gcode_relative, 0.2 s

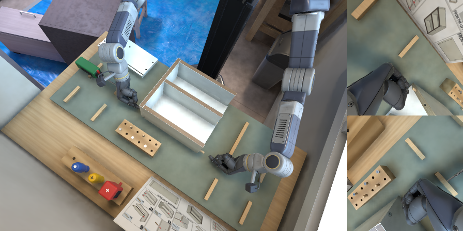R 579 -76 71, 0 87 -50, 33 -47 -82, 0, tips 21 44 80, 17 47 124, 6 43 74, -10 40 67, -22 39 60. L 585 286 73, 0 -94 -35, -29 -33 90, 0, tips 22 -43 81, 17 -50 124, 6 -43 75, -10 -40 66, -22 -39 60. Base. Camera 800 183 840, -33 -14 -93, -55 83 7

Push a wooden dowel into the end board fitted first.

T2 G91 G1 X0.7 Y0.0 Z-4.6 A1.1 B0.0 C0.0 S0.0
